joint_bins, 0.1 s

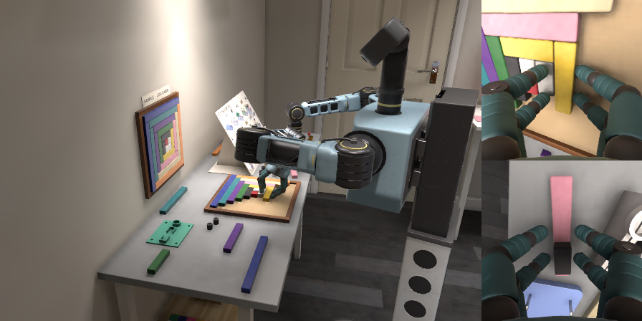R joints 85 65 -93 103 86 -83 6, 466 -311 42, 0 0 -100, 85 53 0, 28, tips 19 -22 131, 19 22 131, -19 22 131, -19 -22 131. L joints 90 3 -104 96 69 -83 113, 440 -51 32, 35 10 -93, -89 -27 -36, 28, tips 18 22 131, 19 -22 131, -19 -22 131, -19 22 131. Torso joints 630. Base. Camera -154 1069 675, 50 -78 -38, -85 -53 -1

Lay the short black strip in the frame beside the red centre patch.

128 128 128 128 128 128 128 63 128 128 128 128 128 128 128 128 128 128 128 128 132 130 133 132 132 123 127 65 128 128 128 128 128 128 128 128 128 128 128 128 128 128 128 128
